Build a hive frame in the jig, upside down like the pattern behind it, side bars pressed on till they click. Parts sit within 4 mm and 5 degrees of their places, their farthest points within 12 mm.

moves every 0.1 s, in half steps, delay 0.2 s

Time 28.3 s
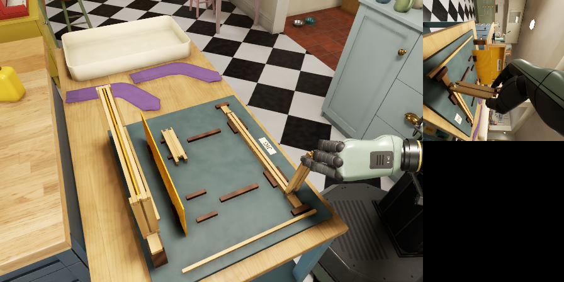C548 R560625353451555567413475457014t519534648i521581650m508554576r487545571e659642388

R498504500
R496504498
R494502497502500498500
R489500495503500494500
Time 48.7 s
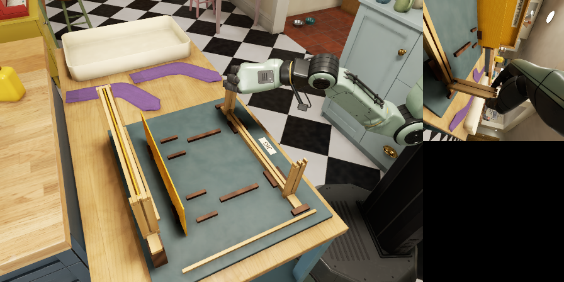C548 R517627429457547577411490456015t520534648i522581650m508554576r487545571e643643400

R500506498
R500508500
R500510502
R500510502
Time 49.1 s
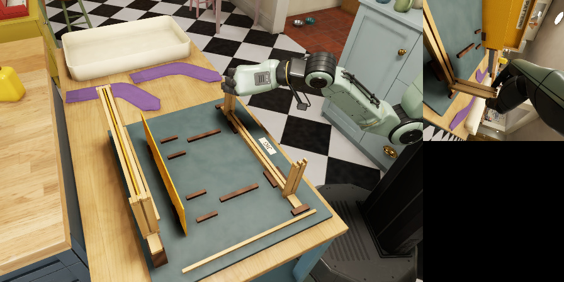C548 R517628428459547578410495456015t520534648i522581650m508554576r487545571e640643399

R500508500
R500506500
hold
hold
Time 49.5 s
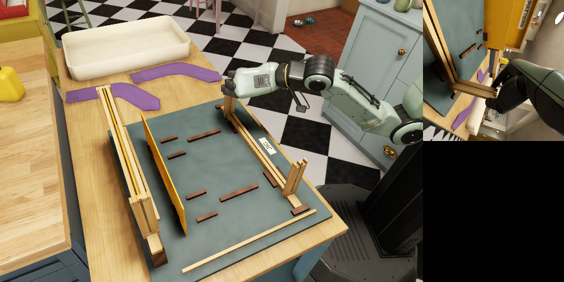C548 R517630428459547578410495456015t520534648i522581650m508554576r487545571e641643399

Rt504529490i504470490
Rt501510498i501490498
Rt500499500i499500500
Ri499500500
Ri500500499
Rt501500500i501500500
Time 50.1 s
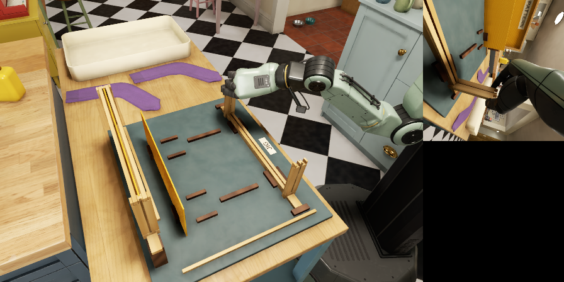C548 R517630428459547578410495456017t519532649i521582650m508554576r487545571e641643399

Rt501498500i501502500
Rt501492500i500506500m500499504r500501503
Rt500488500i498510500m500498508r500501505
Rt500492500i498507500m500498509r500501505
